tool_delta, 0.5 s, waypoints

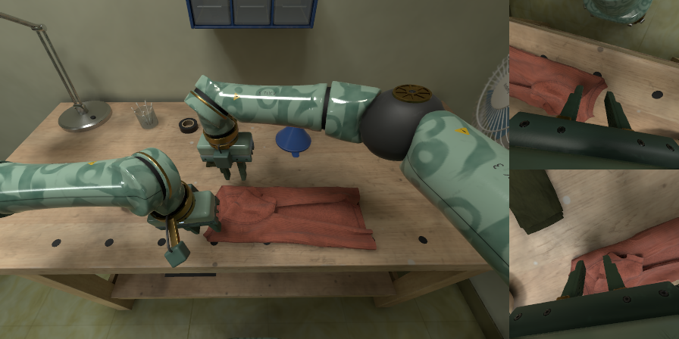R -48 433 346, 13 99 1, 98 -13 -13, 31. L -102 441 210, 21 97 14, -98 21 0, 38. Base. Head 0 50. Camera 1379, 0 77 64, 100 0 0

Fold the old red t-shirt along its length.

R491468514492503485500 L503503510500500500500 B500500500
